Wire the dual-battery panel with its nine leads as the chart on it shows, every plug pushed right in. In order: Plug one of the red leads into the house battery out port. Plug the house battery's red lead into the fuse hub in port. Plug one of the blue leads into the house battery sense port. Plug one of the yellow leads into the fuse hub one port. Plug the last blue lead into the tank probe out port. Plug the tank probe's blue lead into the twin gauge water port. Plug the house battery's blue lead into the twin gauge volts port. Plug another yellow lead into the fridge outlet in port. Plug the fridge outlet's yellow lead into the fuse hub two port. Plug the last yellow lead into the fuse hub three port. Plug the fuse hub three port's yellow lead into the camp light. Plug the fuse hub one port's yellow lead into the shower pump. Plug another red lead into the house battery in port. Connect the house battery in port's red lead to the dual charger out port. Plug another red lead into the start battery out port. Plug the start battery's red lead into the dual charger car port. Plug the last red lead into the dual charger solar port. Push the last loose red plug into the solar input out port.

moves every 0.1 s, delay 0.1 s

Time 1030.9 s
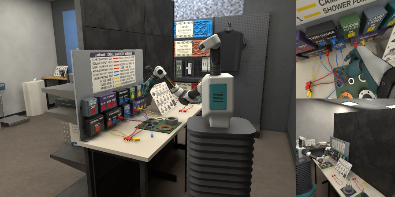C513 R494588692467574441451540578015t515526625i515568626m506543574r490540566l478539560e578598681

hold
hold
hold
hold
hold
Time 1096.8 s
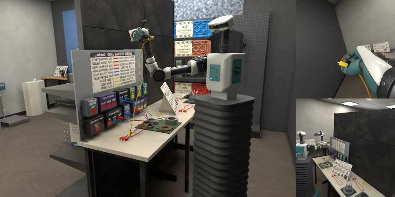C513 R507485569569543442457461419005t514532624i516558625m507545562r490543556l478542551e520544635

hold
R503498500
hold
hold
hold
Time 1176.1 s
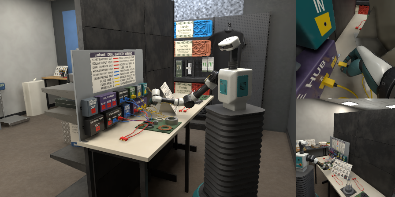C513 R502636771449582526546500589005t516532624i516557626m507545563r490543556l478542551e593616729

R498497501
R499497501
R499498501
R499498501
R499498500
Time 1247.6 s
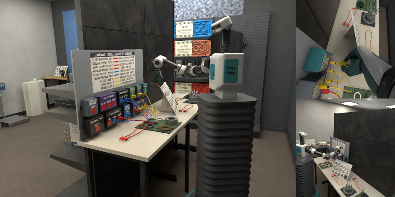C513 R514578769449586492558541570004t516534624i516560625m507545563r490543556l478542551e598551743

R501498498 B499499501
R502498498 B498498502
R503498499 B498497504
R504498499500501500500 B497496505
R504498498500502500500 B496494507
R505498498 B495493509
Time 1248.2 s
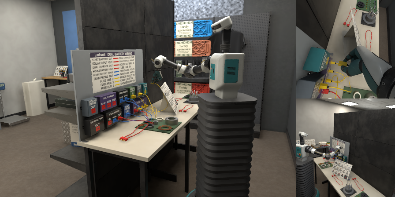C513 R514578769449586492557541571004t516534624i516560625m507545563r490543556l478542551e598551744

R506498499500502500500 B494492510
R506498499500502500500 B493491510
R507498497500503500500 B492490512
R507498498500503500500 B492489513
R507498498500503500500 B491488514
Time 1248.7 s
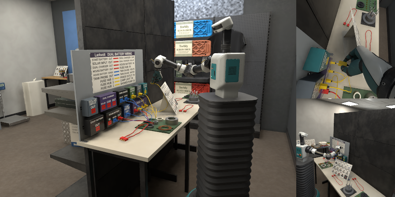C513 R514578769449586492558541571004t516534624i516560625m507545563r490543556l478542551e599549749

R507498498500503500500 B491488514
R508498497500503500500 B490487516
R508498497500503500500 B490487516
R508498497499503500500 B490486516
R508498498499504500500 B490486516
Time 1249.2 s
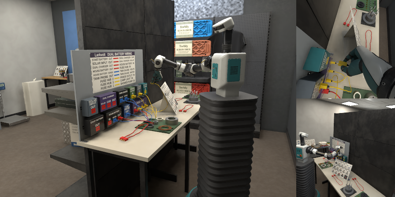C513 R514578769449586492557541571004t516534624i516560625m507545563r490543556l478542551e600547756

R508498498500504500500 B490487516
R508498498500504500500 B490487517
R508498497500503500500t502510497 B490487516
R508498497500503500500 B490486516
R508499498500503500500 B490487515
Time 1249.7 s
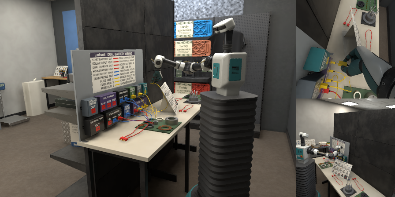C513 R513578769449585491557542570004t516534624i516560625m507545563r490543556l478542551e599543763

R507498499500503500500 B490488515
R507498498500503500500 B491488514
R507498497500503500500 B492489513
R505499497 B493490512
R504499497500502500500 B493491511
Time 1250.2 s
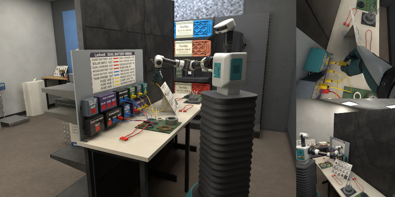C513 R514578769449585492557542571004t517534624i516560625m507545563r490543556l478542551e599538770

R504498498500502500500 B494492510
R505498498 B495493508
R504498498500502500500 B496494507
R503498498 B496496506
B497497504
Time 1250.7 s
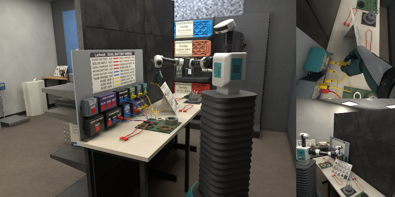C513 R514578769449585491557542571004t517534624i516560625m507545563r490543556l478542551e599533775

B498498502
hold
hold
hold
hold
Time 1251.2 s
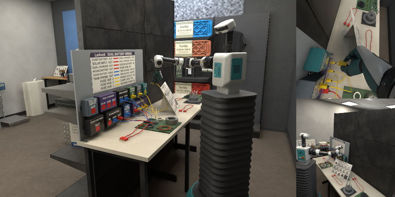C513 R514578769449585491557542571004t517534624i516560625m507545563r490543556l478542551e599532776

hold
hold
R500499499
R496504500500500501500
R490511502499500502500
R483522504499500504500
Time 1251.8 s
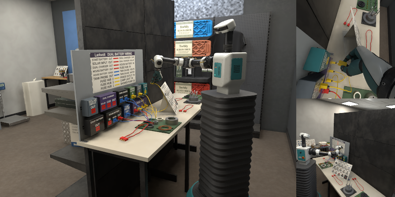C513 R513579769448585491557542571004t517534624i516560625m507545563r490543556l478542551e598533775

R479531506
R481538507t500511497i501487496
R487538506501501498500t500514495i502484494
R495532505502501497500t501517494i503482493
R499522502501501497500t501520493i503480492
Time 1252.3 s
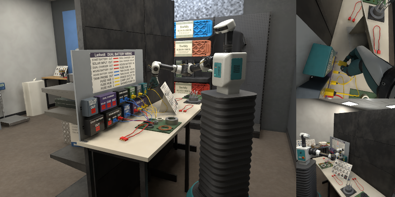C513 R505594772446584490556544570004t517534624i516560625m507545563r490543556l478542551e594551770

R501511501t501517494i503482493
R502503500t500510497i502490496
hold
hold
hold
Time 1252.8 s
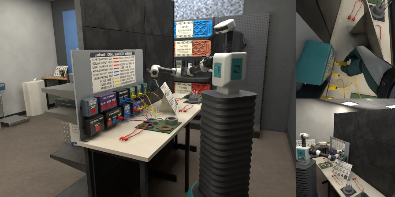C513 R505601773449585491558542570004t517534624i516560625m507545563r490543556l478542551e593555768

R498498501500496500500
R496498503500492499500
R495498503500491499500
R496498502500492500500
R498498501500494500500
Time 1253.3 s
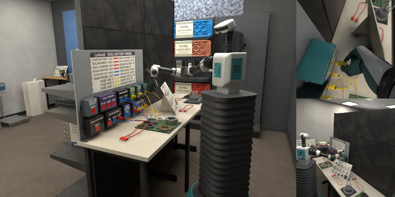C513 R503601774450586487552541574004t517534624i516560625m507545563r490543556l478542551e592555768

R499498501500496500500
R500498500500498500500
hold
hold
hold
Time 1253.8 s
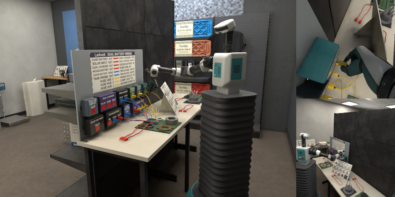C513 R502601775451586484548542577004t517534624i516560625m507545563r490543556l478542551e593554768

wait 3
R500499499
R499499500
R498499500
R498498500
R498498500
R498498501
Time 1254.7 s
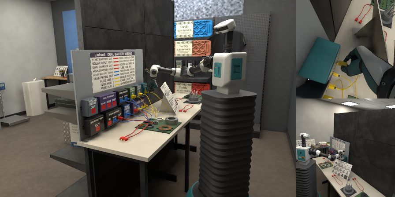C513 R501601775451586484548542577004t516534624i516560625m507545563r490543556l478542551e592555767

Rt501513496i502486495
Rt502515495i502484494
Rt503518494i503481493
Rt504520492i504479491
Rt504523491i504477490
R498498498500501500500t504527488i505473487
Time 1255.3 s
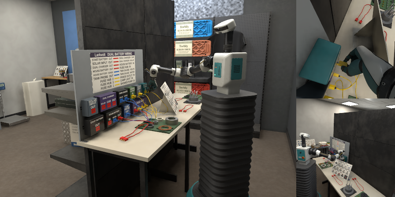C513 R501601776451586484548542577003t515535624i516560625m507545563r490543556l478542551e591555767

R496497497500503500500t504527488i504472486
R494497496i502471486
R495499497501502501500
R496499499
R496498501
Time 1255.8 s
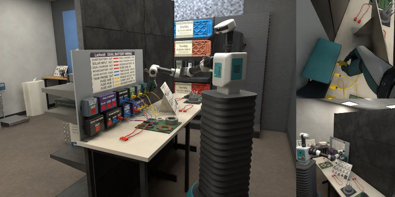C513 R500601775451586486550541576002t515536624i516560625m507545563r490543556l478542551e590557765

R496497502500500500500
R495496501
R494496500
R493497499
R492499499t506526489
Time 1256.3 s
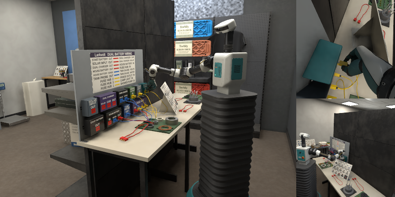C513 R500600776452586486551541576002t514536623i516561625m507545563r490543556l478542551e589557765

R492501500
hold
R493499501
hold
R496497500
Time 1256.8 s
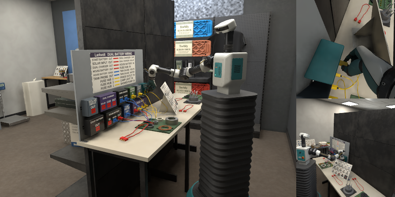C513 R499601776452586486551541576002t515536623i516561625m507545563r490543556l478542551e588558763

hold
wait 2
R495497499
R495497500
R494497500t507525489
hold
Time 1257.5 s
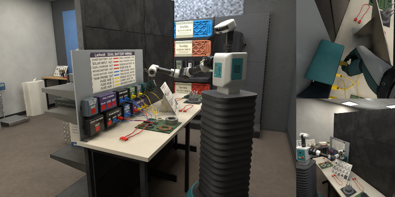C513 R499600776452586486551541576002t514536623i515561625m507545563r490543556l478542551e588558764

R493497501
hold
hold
Rt505527488i506471487
hold
hold
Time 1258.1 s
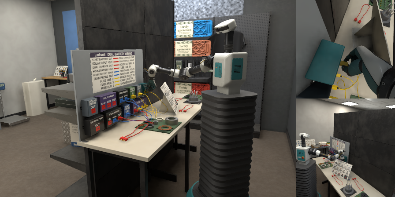C513 R499600776452586486551541576001t514536623i515561625m507545563r490543556l478542551e587558763

hold
R499499500t504514495i503484494
R502500499t501500500i500499500
R503500499t500498500i500502500
R502500498t500497500i500504500
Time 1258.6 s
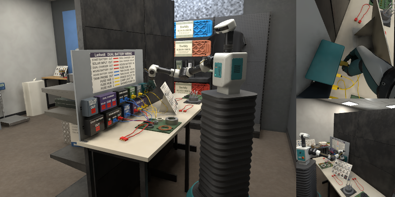C513 R499601776451586486551541576003t513536623i515562625m507545563r490543556l478542551e588557764

R502499498t501492500i500508500m500500502r500499502l500499501
Rt502490500m500497504r500497503l501498505
Rt502492501i500503500m499498507r500498506l500499504
Rt501497501m499498508r500499504l501498504
Rm500500506l501499504
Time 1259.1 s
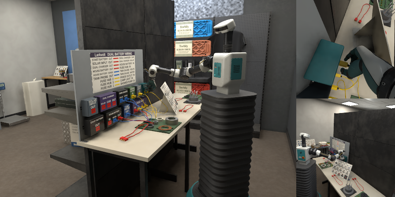C513 R499601776451586486550541576016t514525624i515570625m507543567r490541559l478540554e589557765

Rm500500502r500500502l501499504
Rm500501502r500500502
R504497498r500500502
R509495497r500500502l500500501
R514490495m500500501r500500502
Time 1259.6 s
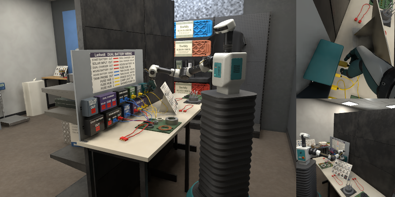C513 R499601776451586486550541576016t514525625i515569625m506543573r490541563l479539559e589557765

R518483494499500500500m500500501r500500502
R519478494
R519477496
R516479495
R513481493499500500500
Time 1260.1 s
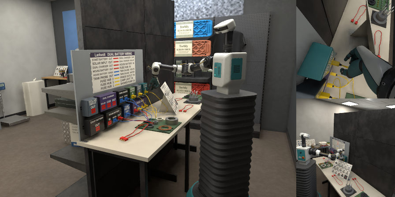C513 R507594774451586486550542576016t514525625i515569625m506543574r490540566l479539559e596546772

R504487485493501503500
R492495473484504508500
R482500463477506511500
R476501457473506512500
R475498456472505512500
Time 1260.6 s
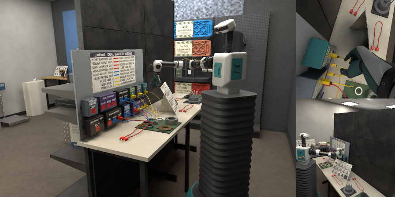C513 R507589765443578474550558564016t514525625i515569625m506543574r490540566l479539559e598538775

R475495455471505512500
R477491455471505512500
R478488455471504511500
R480485455471504510500
R481482457471504509500
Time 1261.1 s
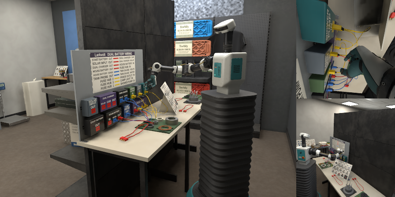C513 R494586742428546449540588524016t514525625i515569625m506543574r490540566l479539559e596550771

R482479458470503509500
R484476460470503509500
R487474462470503509500
R489472465471503509500
R491470467470503508500
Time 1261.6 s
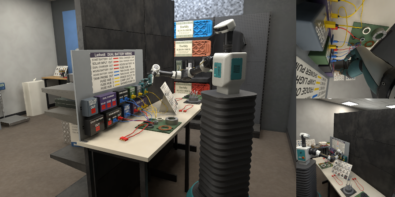C513 R486574722420507440527593475016t514525625i515569625m506543574r490540566l479539559e593561765

R492467470470504507500
R494466472470504506500
R496464475470504506500
R498464478470504506500
R499462481469504505500
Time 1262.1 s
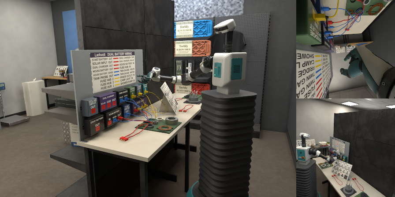C513 R482557709417471452515571431016t514525625i515569625m506543574r490540566l479539559e593571759

R501461484469504504500
R503459487469504503500
R504462490472504502500
R505465492475503501500
R505472495480502501500
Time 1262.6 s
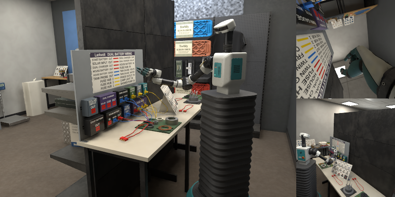C513 R482538703417449479507528404016t514525625i515569625m506543574r490540566l479539559e593580752

R505479496485502500500
R503486497490501500500
hold
hold
hold
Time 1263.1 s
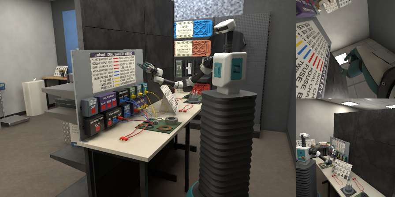C513 R483530702416446493505505400016t514525625i515569625m506543574r490540566l479539559e592584748

hold
R500498500498501499500
R497500503494502497500
R493503507488504493500
R488507510482505489500
R484513512477507485500
